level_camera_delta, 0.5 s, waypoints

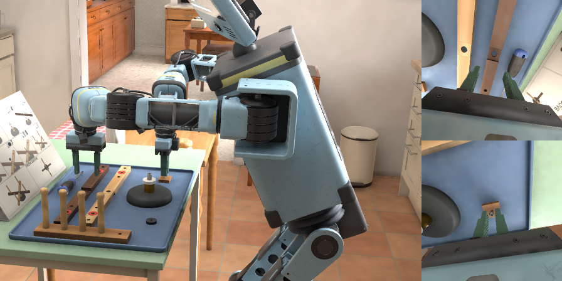R -125 720 1830, 0 100 -1, 10 1 99, 16. L -357 684 1721, 0 100 0, -99 0 12, 52. Base. Camera 759, 1 32 95, 100 -4 0

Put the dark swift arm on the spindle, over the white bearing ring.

R500485501500500500484 L499516501 B500500500
